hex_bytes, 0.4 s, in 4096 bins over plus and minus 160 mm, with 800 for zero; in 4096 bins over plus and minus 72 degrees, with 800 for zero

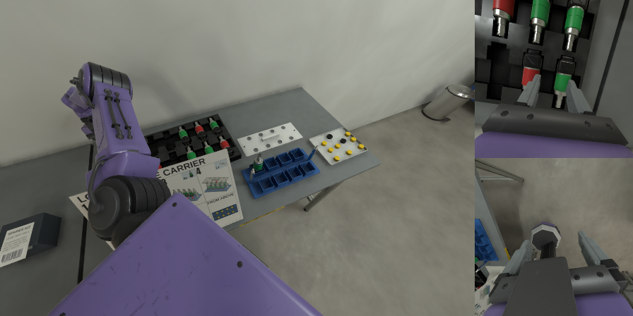R 583 335 -6, 0 100 0, 55 0 -84, 94. L -534 577 441, 15 94 -31, -90 1 -43, 51. Base. Head 38 56. Camera 668, 0 83 56, 100 0 0

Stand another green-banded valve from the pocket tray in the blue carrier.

8008008008008008000007D087C8068027DA7F8742800800800800800
